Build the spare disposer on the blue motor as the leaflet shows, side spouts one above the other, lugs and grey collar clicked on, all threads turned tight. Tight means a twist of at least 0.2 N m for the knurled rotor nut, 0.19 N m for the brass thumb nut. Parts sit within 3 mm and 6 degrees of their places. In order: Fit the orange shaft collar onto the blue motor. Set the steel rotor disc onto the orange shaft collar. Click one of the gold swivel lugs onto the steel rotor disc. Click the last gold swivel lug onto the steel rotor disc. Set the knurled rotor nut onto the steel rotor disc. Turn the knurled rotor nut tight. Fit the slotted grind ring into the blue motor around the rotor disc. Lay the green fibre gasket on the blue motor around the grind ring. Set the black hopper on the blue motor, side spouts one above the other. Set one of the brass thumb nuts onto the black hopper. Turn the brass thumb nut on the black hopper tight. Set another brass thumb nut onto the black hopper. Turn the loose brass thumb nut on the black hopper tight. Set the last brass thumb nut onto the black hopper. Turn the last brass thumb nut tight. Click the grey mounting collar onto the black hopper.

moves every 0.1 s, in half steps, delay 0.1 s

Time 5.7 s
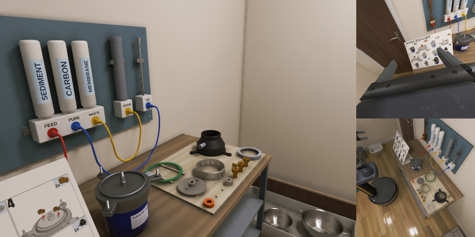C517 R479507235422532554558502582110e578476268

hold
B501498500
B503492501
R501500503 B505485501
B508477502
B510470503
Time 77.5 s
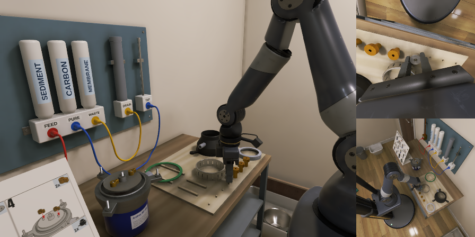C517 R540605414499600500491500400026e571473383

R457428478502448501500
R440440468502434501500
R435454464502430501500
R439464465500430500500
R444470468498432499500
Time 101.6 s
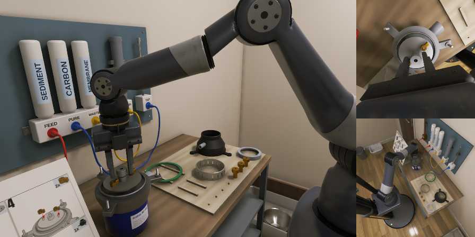C517 R461577375500600500580501560036e540487364

R502498501501392498500
R502498501500434500500
R502498501500476500500
hold
hold
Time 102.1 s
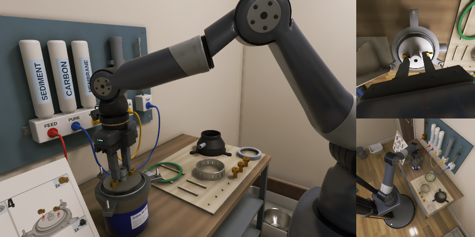C517 R461577375500600500540500592036e539488363

R504498500499550502464
R504498500499600502500
R502498501499616502500
R502498501500618500500
R502498501500616500500
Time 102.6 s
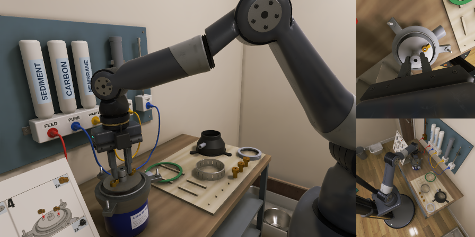C517 R461577375500600500594500535026e540488364

R502498501499618502500
R502498501499618502500
R502498501501616503500
R502498501501618503500
R502498501501612503500
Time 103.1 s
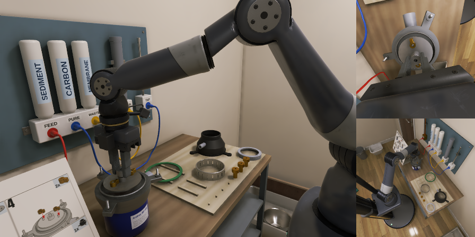C517 R461577375500600500572500431026e539488363

R502498501501584503500
R502498501501554503500
R502498501501542503500
R502498501501540503500
R503498499501538503500
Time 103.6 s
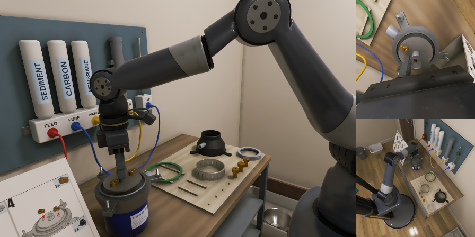C517 R461577375500600500523500403026e539488364

R504498500501544503500
R504498500501570503500
R504498500502600501500
R504498500500616500500
R504498500500616500500
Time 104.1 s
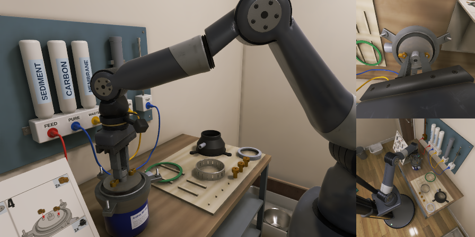C517 R461577375500600500450500413026e540488363

R503498499499618502500
R503498499499618502500
R503498499499618502500
R503498499499616502500
R503498499499618502500
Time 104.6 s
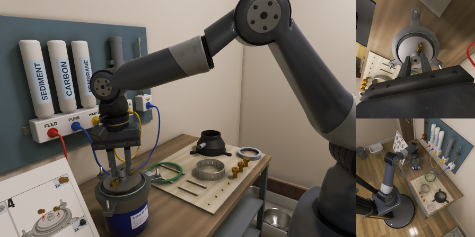C517 R461577375501600500400500505026e539488363

R503498499501618503500
R503498499501618503500
R503498499501618503500
R503498499501618503500
R503498499501610503500
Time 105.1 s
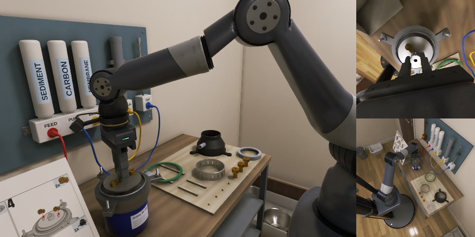C517 R461577375501600500461500592026e539488364

R503498499501568503500
R502498501501522503500
hold
hold
R501498498502452501510
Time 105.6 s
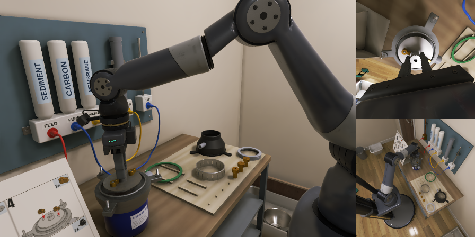C517 R461577375501600500490500600026e539488364

R501498498502402501500
R502498501500384500500
R504498502500384500500
R504498502500382500500
R502498501500384500500
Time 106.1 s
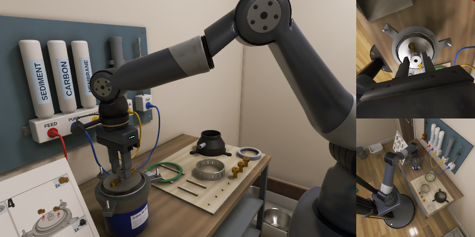C517 R461577375500600500410500543036e539488363

R502498501500384500500
R502498501500384500500
R504498502501382498500
R504498502501384498500
R502498501500382500500
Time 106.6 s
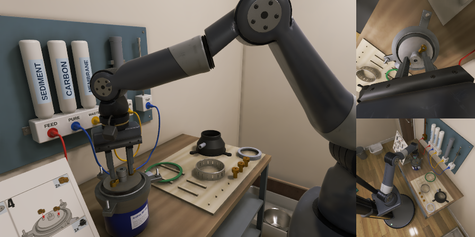C517 R461577375500600501421500439036e539488363

R502498501500384500500
R504498500500386500500
R503500499500384500500
R502498501501382498500
R502498501503382499500
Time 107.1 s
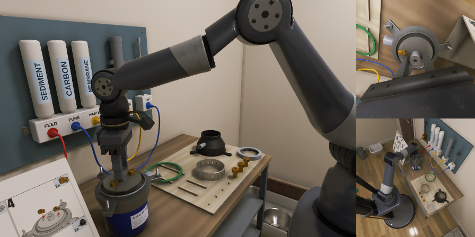C517 R461577375500600500519500402036e540488363

R504498500500382500500
R504498500500384500500
R502498501500384500500
R502498501501384498500
R504500502501384498500
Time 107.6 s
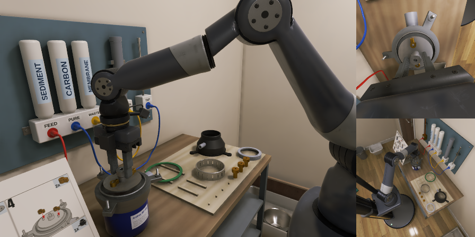C517 R461577375500600500596500473036e540488363

R502498501500392500500
R502498501500434500500
R502498501500476500500
hold
hold
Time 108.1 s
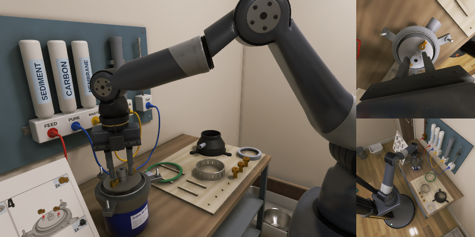C517 R461577375500600500597500525036e539488364

R504498502501544503464
R504498502501588503500
R504498500499602502500
R503498499499604502500
R503498499499604502500
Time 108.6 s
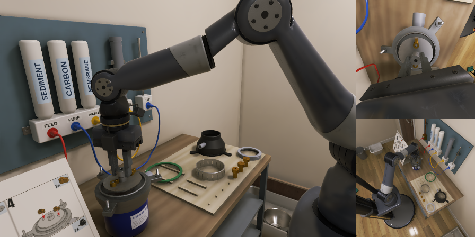C517 R461577375499600500589501455026e540487363

R503498499499604502500
R503498499499604502500
R503498499499600502500
R502498501498576504500
R502498501498550504500
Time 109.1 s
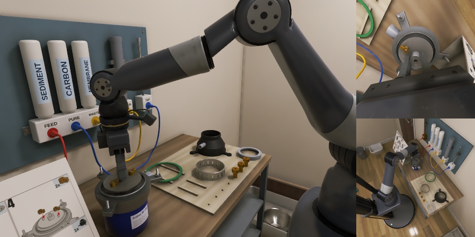C517 R461577375500600500526500403026e539488363

R502498501499536502500
R502498501500534500500
R503498499499534502500
R503498499499538502500
R503498499500564500500
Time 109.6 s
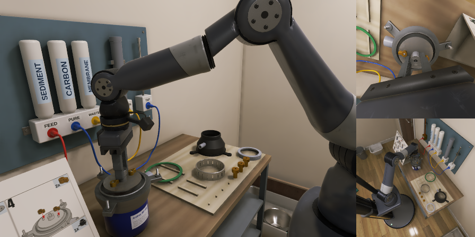C517 R461577375499600500490500401026e540487363

R502498501499590502500
R502498501499600502500
R502498501499604502500
R502498501499604502500
R502498501499596502500
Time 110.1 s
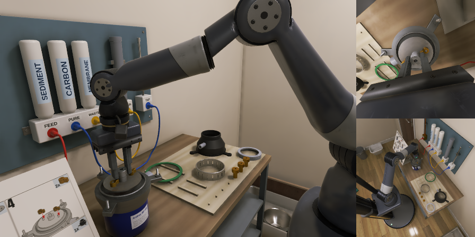C517 R461577375500600500413500451026e539488363

R502498501499568502500
R502498501501538503500
R502498501501522503500
R502498501499518502500
R502498501499518502500
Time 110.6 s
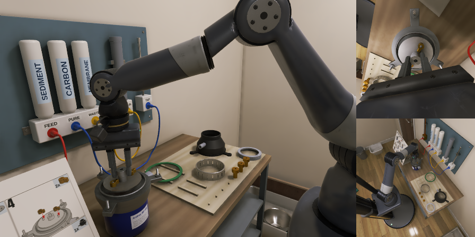C517 R461577375500600501401500489026e539488363

R502498501499518502500
R502498501499518502500
R502498501500500500500
R502498501500492500500
hold
